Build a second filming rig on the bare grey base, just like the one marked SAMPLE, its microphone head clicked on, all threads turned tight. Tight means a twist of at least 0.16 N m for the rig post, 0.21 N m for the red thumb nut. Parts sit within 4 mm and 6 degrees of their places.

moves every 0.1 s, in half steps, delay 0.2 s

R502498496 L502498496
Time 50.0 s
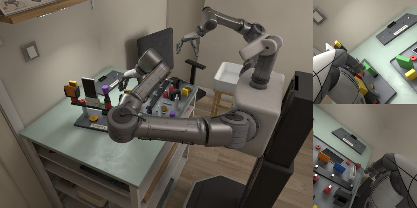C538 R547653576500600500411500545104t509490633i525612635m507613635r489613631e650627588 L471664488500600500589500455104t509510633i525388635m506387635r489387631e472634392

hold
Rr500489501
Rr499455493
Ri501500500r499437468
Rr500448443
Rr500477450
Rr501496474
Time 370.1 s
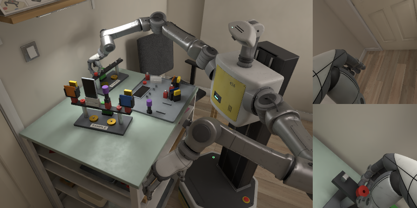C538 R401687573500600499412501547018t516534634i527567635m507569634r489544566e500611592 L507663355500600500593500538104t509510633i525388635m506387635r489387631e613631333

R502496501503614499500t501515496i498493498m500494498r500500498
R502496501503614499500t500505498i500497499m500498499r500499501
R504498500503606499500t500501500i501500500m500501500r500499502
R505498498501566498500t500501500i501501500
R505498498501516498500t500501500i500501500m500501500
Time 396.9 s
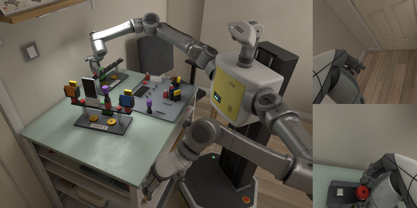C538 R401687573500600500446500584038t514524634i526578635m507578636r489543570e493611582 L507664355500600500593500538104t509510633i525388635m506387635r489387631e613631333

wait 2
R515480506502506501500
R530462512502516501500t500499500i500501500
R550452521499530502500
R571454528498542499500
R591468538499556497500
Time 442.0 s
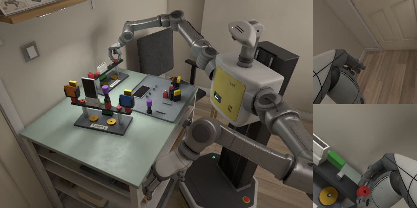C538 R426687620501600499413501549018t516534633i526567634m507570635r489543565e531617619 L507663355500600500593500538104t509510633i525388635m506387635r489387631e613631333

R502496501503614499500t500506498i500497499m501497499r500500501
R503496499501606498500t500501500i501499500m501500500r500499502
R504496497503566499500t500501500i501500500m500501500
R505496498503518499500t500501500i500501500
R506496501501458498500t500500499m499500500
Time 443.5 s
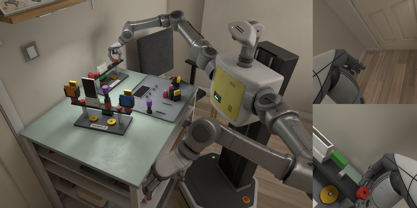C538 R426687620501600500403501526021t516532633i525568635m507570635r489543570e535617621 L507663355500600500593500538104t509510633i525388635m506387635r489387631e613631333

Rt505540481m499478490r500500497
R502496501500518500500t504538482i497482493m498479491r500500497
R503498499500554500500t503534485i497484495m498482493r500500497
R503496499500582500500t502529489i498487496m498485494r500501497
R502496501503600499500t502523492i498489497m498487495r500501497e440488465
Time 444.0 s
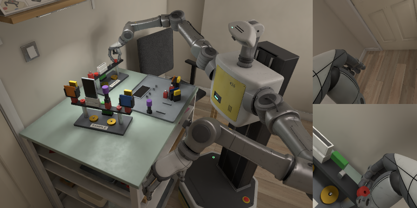C538 R426687620500600499409501542018t516534633i526566635m508570635r489543565e533617620 L507663355500600500593500538104t509510633i525388635m506387635r489387631e613631333

R502498501503610499500t501515495i499492497m499491496r500500498
R504496502503614499500t500505499i499497499m501497499r500499501
R504498500501606498500t500501500i499500500m501500500e406490430
R505498498502566496500t500501499i499501500m501501500r500500502
R505496498503516499500t500501499i500501500m500501500
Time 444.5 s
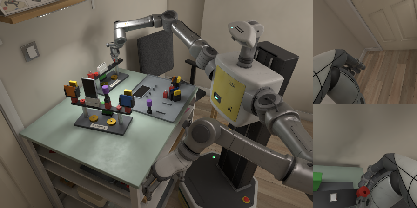C538 R425687621499600499474501597021t516532634i526567635m507570635r489543563e515614608 L507664355500600500593500538104t509510633i525388635m506387635r489387631e613631333

R507498499501458498500t500500499i500501500m500501500
R507498499500412500500t500498500i500502500m500503500
R504496500500390500500t499495500i500505500m500505500r500500502
R503496499500386500500t500498501i499500500m499498500r500500507
R502498496499394502500t500502501i499500500m499495500
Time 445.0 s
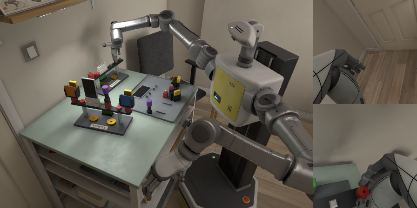C538 R426687621500600500454500589026t515530633i526571635m507574635r489544565e524615615 L507663355500600500593500538104t509510633i525388635m506387635r489387631e613631333

R502498496499404502500i500499500m500495500
R501494498498428504500t501504500i500501500m500499500
R500494500498462504500t500507498i500496499m500496498
Rt502524492i499487496m499487495r500500497
Rt505539483i498479493m499480491
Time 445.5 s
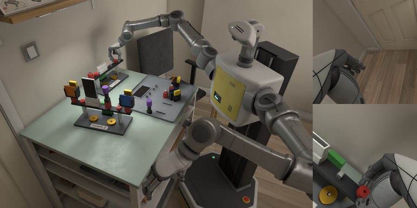C538 R426687620501600500404501528025t515531634i525572635m507571636r489544571e534617621 L507663355500600500593500538104t509510633i525388635m506387635r489387631e613631333

Rt505543479i497480493m499479490r500500497
Rt505542479m500479490r500500497
R503494499499518502500t504539482i497483494m500481492r500500497
R503496499500554500500t503534485i498485494m500484493r500500497
R501496498500582500500t502528489i498488496m499486494r500501497
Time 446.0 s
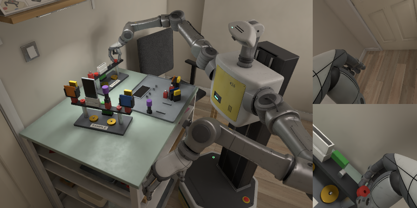C538 R426687621501600500404501528018t516534634i525567635m507569635r489544567e535617621 L507663355500600500593500538104t509510633i525388635m506387635r489387631e613631333

R501494498503600499500t501521493i498491497m500489496r500501497
R501494498503608499500t501514496i498494498m500493497r500500498e420484450
R501496498503614499500t500505499i500498499m500497499r500499501
R503494499503608499500t500501500i501500500m500499500r500499502
R504496497504568497500t500501500m499500500
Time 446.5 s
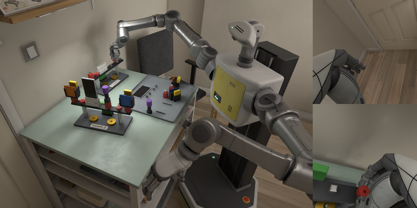C538 R426687621500600498454501589020t516533634i526568635m507570635r489544563e520614612 L507664355500600500593500538104t509510633i525388635m506387635r489387631e613631333

R504496497503516499500t500501499i500501500m500501499
R504496500501456498500t500500499i499501500m500500499
R504496500500412500500t500498499i499503500m500502500
R506496501500392500500t499494500i499505500m500505500r500500502
R504498500500390500500t500499501i499499500m501499500r500500507
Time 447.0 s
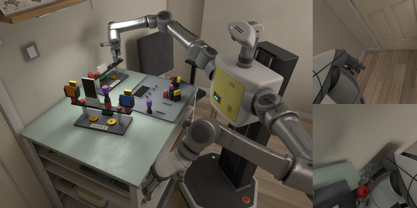C538 R426687621500600500471500596024t515531634i526570635m506571635r489543565e520615612 L507664355500600500593500538104t509510633i525388635m506387635r489387631e613631333

R504498497499396502500t500503501i500496500m501495500
R502498496499404502500i500496500m500495500
R502496501498430504500t500501500i500501500m500499500
R502494501498466504500t501516495i499493498m499492497r500500498
R503494499498490504500t503532487i498485495m499486493r500500497
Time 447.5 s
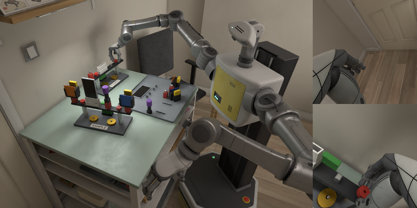C538 R426687620502600501406501535023t515531634i526570635m507571636r489543571e534617621 L507663355500600500593500538104t509510633i525388635m506387635r489387631e613631333

R501496498499498502500t505539482i497481493m499482491r500500497
Rt504536484i497483494r500500497
Rt504536484i497483494r500500497
R501496498500520500500t503533486i497484495m500484494r500500497
R501496498500556500500t503530488i498486495m500486494r500500497
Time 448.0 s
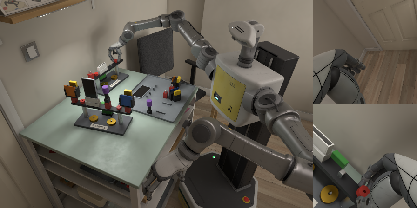C538 R426687621500600500404500526018t516534633i526567635m506569634r489544567e535618621 L507663355500600500593500538104t509510633i525388635m506387635r489387631e613631333

R501496498500582500500t502526490i498488496m500488495r500501497
R501496498500600500500t501521493i498490497m500490496r500501497e440486465
R501496498503610499500t501515496i499493498m500493498r500500498
R500494500503614499500t500505499i500497499m500497499r500499501
R503496499503608499500t500500499i501500500m500500499
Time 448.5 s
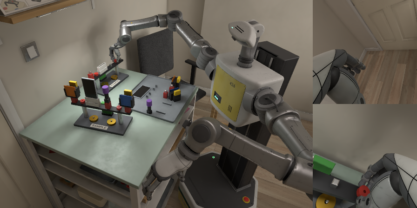C538 R426687620500600498446501584019t516533634i526568635m506569635r489544562e524615615 L507663355500600500593500538104t509510633i525388635m506387635r489387631e613631333

R504496497504568497500i500501500m500501500r500500502
R504496497504518497500t500500499
R504496500501458498500i499501500m500501500
R504496500500412500500t500498500i499503499m500502499
R504496500499392502500t499495501i499506500m500505500r500500502
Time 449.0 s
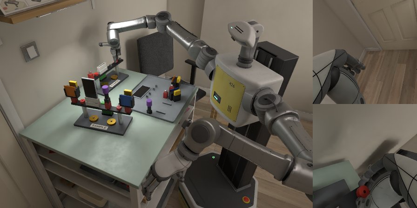C538 R426687620500600500488500599023t515531633i526570635m506571635r489544564e515615609 L507664355500600500593500538104t509510633i525388635m506387635r489387631e613631333

R504496500499390502500t499497501i500502500m501499500r500500507
R503498499499396502500i500502501m501496501
R503498499499404502500i500501500m500496500r500500504
R502496501499428502500t500502500i500501500m499500500
R502494501498464504500t502519495i499491498m499493497r500500499
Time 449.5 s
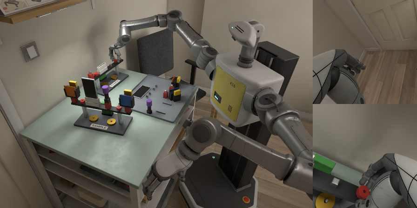C538 R426687620502600500409501541030t515527634i525574635m507572636r489544571e533617620 L507663355500600500593500538104t509510633i525388635m506387635r489387631e613631333

R503496499498488504500t504535487i498482495m499485493r500500497
Rt505543479i497478492m500479490
Rt505541479i498482493r500500497
R500496500t505541479i498481493m499479490r500500497
R501496498500520500500t505541479r500500497
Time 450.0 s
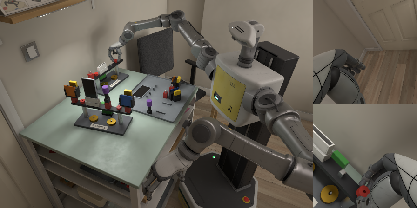C538 R426687621500600500403500525019t516534633i525568634m507569634r489544568e535618621 L507663355500600500593500538104t509510633i525388635m506387635r489387631e613631333

R501498498500554500500t504538481i497483494m499480491r500500497
R501498498500582500500t503534485i497485495m501483493r500501497
R500496500500602500500t503530488i497487496m500484494r500501497e438484464
R498496499501610498500t502522492i498490497m499489496r500500498
R500496500503614499500t500508498i500496499m500496499r500499501
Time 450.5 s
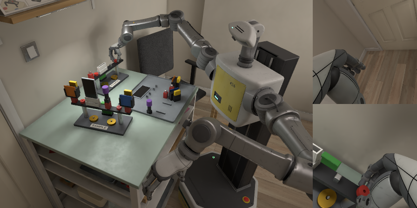C538 R426687620500600499423501563018t516535633i526568634m507570635r489544563e529616618 L507663355500600500593500538104t509510633i525388635m506387635r489387631e613631333

R503498499503608499500t500500499i501500500m501500500
R503498499504568497500i500501500m501501500r500500502
R503498499504518497500t500500499
R504496500503460499500i500501500m500500499
R504496500500414500500t500499500i500503500m500503499
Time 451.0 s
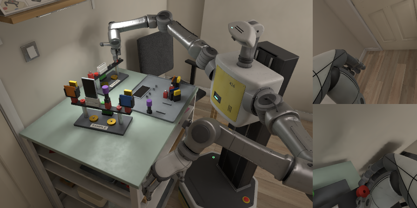C538 R426687621500600500492500600023t516532633i526570635m507571635r489544564e513614607 L507664355500600500593500538104t509510633i525388635m506387635r489387631e613631333

R504496500499394502500t500497500i500504500m500504500
R503498499499390502500t499496502i499500501m500502501r500499507
R503498499499398502500t499496501i499497501m500502501
R503498499497406501500
R502496501499428502500t500502500i500499500m500499500
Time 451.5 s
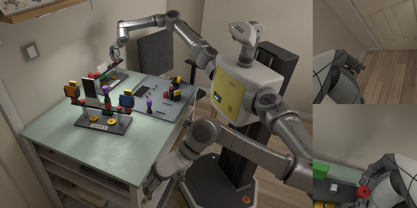C538 R426687620501600500422501563030t515528634i526573635m507575635r490543568e531617619 L507663355500600500593500538104t509510633i525388635m506387635r489387631e613631333

R500494504500464504500t502520495i499493497m499491497r500501499
R502494501498490504500t504536487i498484494m499483493r500500497
R503496499t506544479i497479492m499479491r500500497
Rt505541479m499482492r500500497
Rt505542479i497479492m499482492r500500497
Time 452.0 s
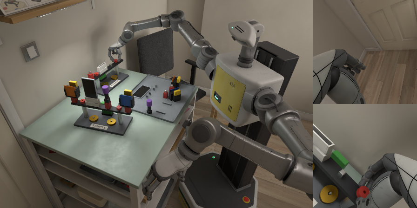C538 R426687621500600500403500526019t516533633i526568634m507570633r490543569e535617621 L507663355500600500593500538104t509510633i525388635m506387635r489387631e613631333

R501496498500520500500t505540480r500500497
R501496498498554499500t504537482i497481492m500484493r500500497
R500496500500582500500t503532486i496484494m500486495r500501497
R500496500502600501500t502528489i496486495m500488496r500501497
R500496500503612499500t501520493i497490497m500491497r500500498e419484449
